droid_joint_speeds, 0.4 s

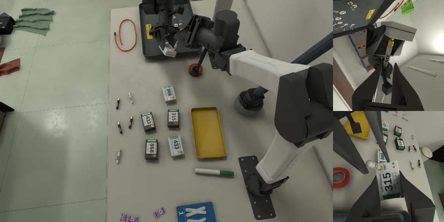R joints -22 1 127 66 34 39, 294 -226 934, 20 82 -54, 86 12 50, 44. L joints 78 18 106 -24 112 -28, 256 -223 987, 55 -82 -17, 75 40 52, 25. Camera 355 299 1477, -3 -42 -90, -99 12 -2

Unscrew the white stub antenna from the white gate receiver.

[0.23, 0.16, -0.38, 0.25, 0.21, -0.51, 0.54, -0.27, -0.05, -0.21, 0.60, -0.87, 0.06, 0.67]
